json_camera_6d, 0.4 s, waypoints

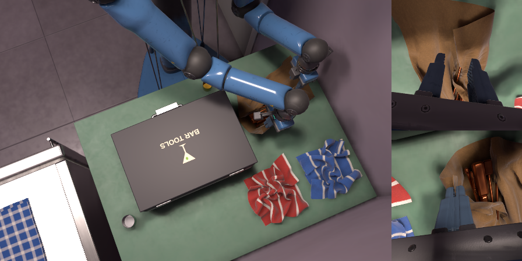R 258 -25 1278, -16 26 95, -38 -91 19, 2. L 364 -177 1311, 2 28 96, 38 89 -26, 35. Base. Camera 1339, 0 -22 -97
{"right": {"position": [0.258, -0.025, 1.278], "rotation": [-0.911, 0.334, -0.240, -0.381, -0.906, 0.185], "gripper": 0.002}, "left": {"position": [0.364, -0.177, 1.311], "rotation": [0.925, -0.371, 0.085, 0.380, 0.886, -0.263], "gripper": 0.035}, "base": [0.000, 0.000, 0.000]}

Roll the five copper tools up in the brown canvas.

{"right": {"position": [0.265, -0.020, 1.274], "rotation": [-0.914, 0.340, -0.222, -0.381, -0.907, 0.178], "gripper": 0.000}, "left": {"position": [0.363, -0.177, 1.311], "rotation": [0.925, -0.371, 0.086, 0.380, 0.887, -0.263], "gripper": 0.035}, "base": [0.000, 0.000, 0.000]}
